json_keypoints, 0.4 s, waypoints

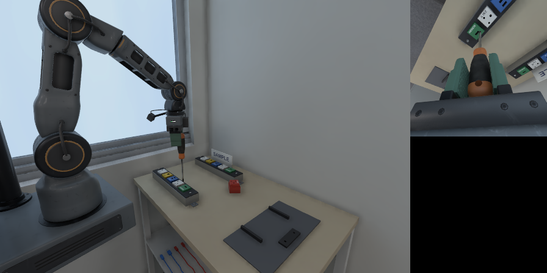R 410 -29 235, 0 -1 -100, 75 66 -1, 31. Base. Camera -28 -588 438, 70 66 -26, 68 -73 -2
{"arm": {"points": [410.5, -27.8, 355.2, 390.8, -45.9, 235.5, 429.4, -11.8, 235.0]}, "base": [0.0, 0.0, 0.000]}

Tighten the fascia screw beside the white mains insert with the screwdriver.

{"arm": {"points": [419.6, 23.6, 358.4, 418.7, 12.4, 238.5, 419.4, 32.4, 238.3]}}
